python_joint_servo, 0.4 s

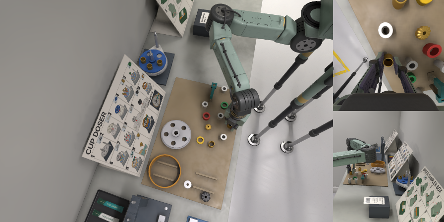R joints -5 99 -86 116 100 -90 51, 419 389 40, 0 0 -100, 94 -34 0, 24. Torso joints 605. Base. Camera 537 753 961, 17 -35 -92, -95 -29 -7
arm.servo_j([-0.083, 1.730, -1.501, 2.029, 1.749, -1.565, 0.892])
arm.gripper.move(0.024)
torso.move(0.605)
base.move(0.000, 0.000, 0.000)

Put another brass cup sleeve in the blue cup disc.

arm.servo_j([0.003, 1.802, -1.381, 1.987, 1.863, -1.648, 0.789])
arm.gripper.move(0.016)
